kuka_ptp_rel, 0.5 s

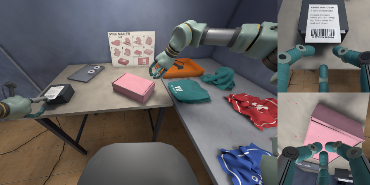R joints 119 33 -109 91 -85 72 72, 576 -100 1005, 25 36 -90, -78 63 4, 8, tips 0 -12 146, 10 5 147, -10 6 147. L joints 137 105 -124 132 -142 77 -43, 430 485 934, 76 7 -64, 41 -83 39, 38, tips 0 27 147, 23 -13 146, -23 -14 146. Torso joints 248. Base. Camera 108 0 1291, 74 -2 -67, -2 -100 0

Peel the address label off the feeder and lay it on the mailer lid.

R: PTP_REL {A1 0.05, A2 0.08, A3 -0.01, A4 0.23, A5 -0.07, A6 -0.08, A7 0.19}
R: GRIP(8.4)
L: PTP_REL {A1 -8.09, A2 -8.60, A3 1.71, A4 -7.50, A5 2.19, A6 -9.78, A7 7.24}
L: GRIP(37.9)
